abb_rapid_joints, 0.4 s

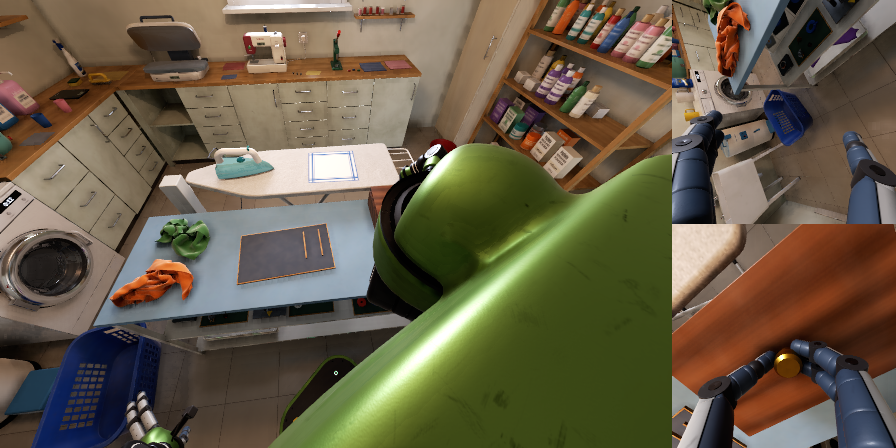R joints 73 44 52 41 -95 93, 339 -805 130, 1 0 -100, -95 -31 -1, 15, tips 0 -15 145, 12 16 146, -12 18 146. L joints 6 -30 142 0 -106 0, 368 250 142, 72 8 -69, -69 -7 -72, 126, tips 0 75 145, 12 -74 147, -12 -74 147. Torso joints 657. Base. Head -48 52. Camera 82 -59 855, 41 -46 -79, -74 -67 0
T_ROB_R: MoveAbsJ [72.7,44.1,51.9,40.7,-94.9,93.3], vmax, fine, tool0;
T_ROB_R: g_MoveTo 14.9;
T_ROB_R: Set_thumb [0.0,-15.2,144.7];
T_ROB_R: Set_index [11.5,15.8,146.1];
T_ROB_R: Set_middle [-11.5,17.8,146.3];
T_ROB_L: MoveAbsJ [6.0,-30.1,141.9,-0.2,-105.5,0.0], vmax, fine, tool0;
T_ROB_L: g_MoveTo 126.1;
T_ROB_L: Set_thumb [0.0,75.2,145.4];
T_ROB_L: Set_index [11.5,-74.1,146.5];
T_ROB_L: Set_middle [-11.5,-74.1,146.5];
Set_torso [656.7];
Set_base [0.0,0.0,0.0];
Set_head [-48.0,52.1];

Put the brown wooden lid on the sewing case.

T_ROB_R: MoveAbsJ [72.7,43.9,51.4,40.1,-93.7,91.6], vmax, fine, tool0;
T_ROB_R: g_MoveTo 0.1;
T_ROB_R: Set_thumb [0.0,-4.4,140.8];
T_ROB_R: Set_index [11.5,7.9,143.2];
T_ROB_R: Set_middle [-11.5,7.6,143.0];
T_ROB_L: MoveAbsJ [6.1,-30.1,141.9,-0.2,-105.5,-0.1], vmax, fine, tool0;
